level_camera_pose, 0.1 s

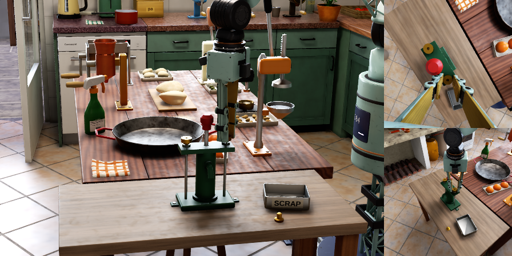R 107 582 1745, 0 100 0, 47 0 88, 33. Camera 1562, 0 31 95, 100 -1 0
R527646686500600500547500588033

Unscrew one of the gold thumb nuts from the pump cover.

R527646686500600500547500588015
